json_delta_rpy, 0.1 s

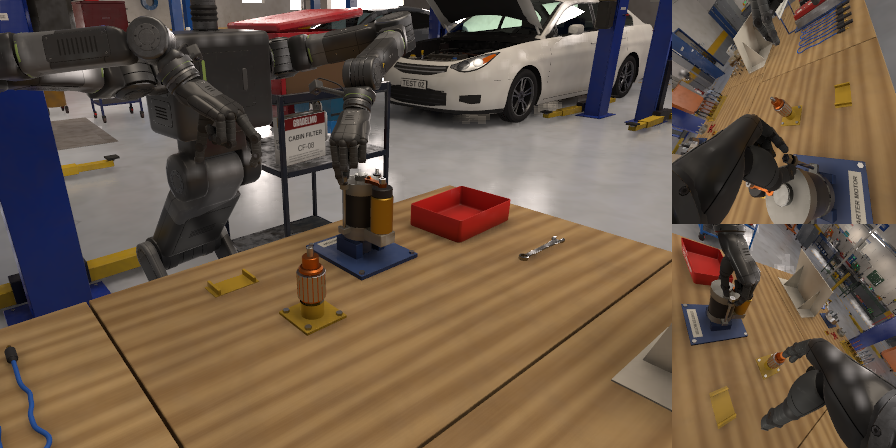R 403 -245 1081, 0 0 -100, 86 50 0, 93, tips 15 -7 124, 23 101 125, 6 101 126, -10 40 66, -21 39 60. L 456 3 998, 0 1 -100, -44 90 1, 10, tips 15 -29 124, 15 -65 126, 6 -43 74, -10 -40 66, -22 -39 59. Base. Camera 1148 -737 1312, -64 66 -39, 72 69 -2

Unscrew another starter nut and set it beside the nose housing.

{"left": {"position": {"x": 0.7, "y": -0.2, "z": 0.2}, "rotation": {"roll": 0.1, "pitch": 0.0, "yaw": -7.6}}}
